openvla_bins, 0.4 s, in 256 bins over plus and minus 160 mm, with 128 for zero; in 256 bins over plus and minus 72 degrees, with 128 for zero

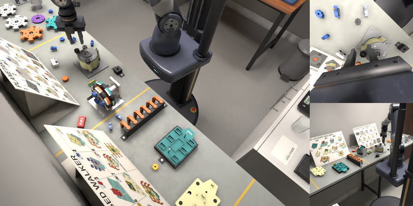R -364 -289 975, -6 53 84, 99 -4 9, 36. Base. Camera 1669, 6 -54 -84

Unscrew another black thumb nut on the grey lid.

128 142 111 126 150 163 82 128 128 128
